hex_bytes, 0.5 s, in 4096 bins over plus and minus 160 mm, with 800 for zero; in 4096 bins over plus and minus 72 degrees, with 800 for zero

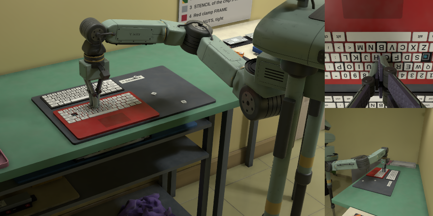R -194 844 1569, 0 100 0, -84 0 -55, 0. Base. Camera 877, 1 48 88, 100 -3 0

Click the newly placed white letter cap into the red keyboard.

7FB7F9783800800800FFF800800800
